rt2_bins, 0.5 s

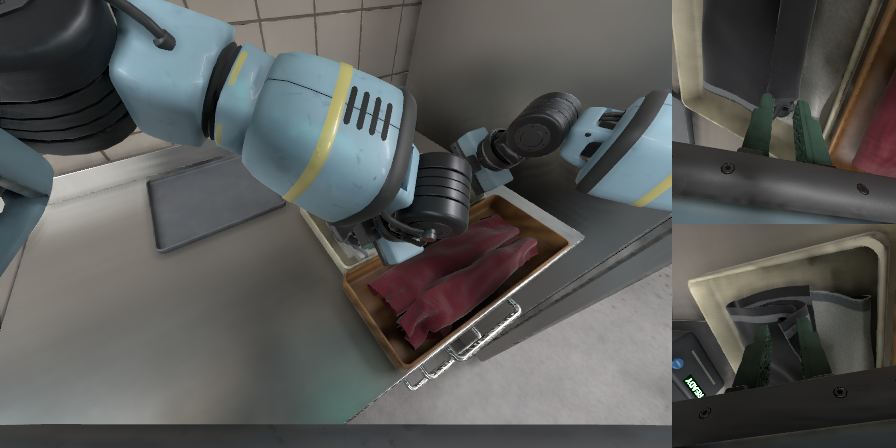R 636 -247 46, 45 25 -86, -76 -41 -51, 25. L 481 -52 44, 44 23 -87, -77 -41 -49, 19. Base. Head 0 49. Camera 202 0 398, 66 0 -75, 0 -100 0

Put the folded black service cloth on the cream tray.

0 132 130 131 128 129 128 181 130 130 130 128 128 128 209 128 128 128 128 128
